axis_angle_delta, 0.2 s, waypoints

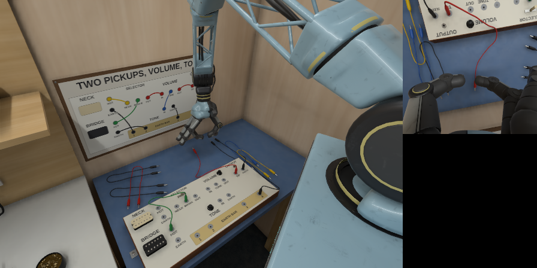R 591 -336 132, -19 16 -97, 57 82 2, 18, tips 0 -22 158, 30 125 157, 0 20 160, -30 122 160. Base. Camera 182 341 724, 44 -68 -59, -84 -55 2

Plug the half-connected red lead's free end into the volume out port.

position: 3.7 -0.4 -0.5; rotation: -0.23 -0.40 0.89 18.7; gripper: 1.9; thumb: 0.0 0.0 0.0; index: 0.0 -0.1 0.1; middle: 0.0 0.1 0.0; ring: 0.0 0.4 -0.4
base: 0.0 0.0 0.0
